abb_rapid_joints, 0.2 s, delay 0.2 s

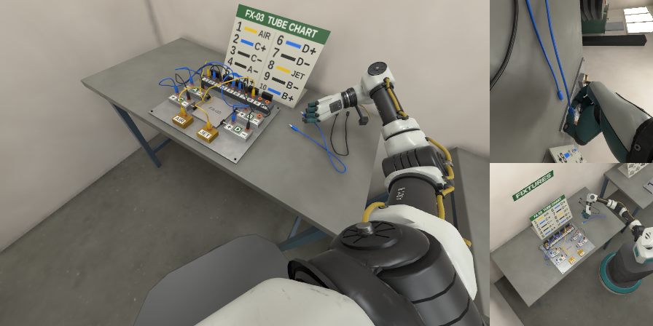R joints 31 70 68 120 -93 -139, 488 -524 50, 71 23 -67, -32 95 -1, 2, tips 18 34 106, 18 58 107, 7 45 62, -11 43 56, -22 42 51. Torso joints 208. Base. Head -27 48. Camera 142 -42 486, 46 -30 -84, -45 -89 7
MoveAbsJ [31.3,69.7,68.0,120.3,-92.7,-139.1], vmax, fine, tool0;
g_MoveTo 2.4;
Set_thumb [17.7,34.0,106.3];
Set_index [18.4,57.7,107.4];
Set_middle [6.7,45.0,62.3];
Set_ring [-10.6,42.6,55.6];
Set_little [-22.2,41.7,50.6];
Set_torso [207.5];
Set_base [0.0,0.0,0.0];
Set_head [-26.9,48.0];

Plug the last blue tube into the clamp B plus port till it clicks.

MoveAbsJ [38.7,73.6,73.9,126.1,-93.8,-139.3], vmax, fine, tool0;
g_MoveTo 0.0;
Set_thumb [18.7,42.0,102.3];
Set_index [20.4,49.7,103.4];
Set_middle [6.6,45.0,62.2];
Set_ring [-10.8,42.9,55.6];
Set_little [-21.6,41.4,50.5];
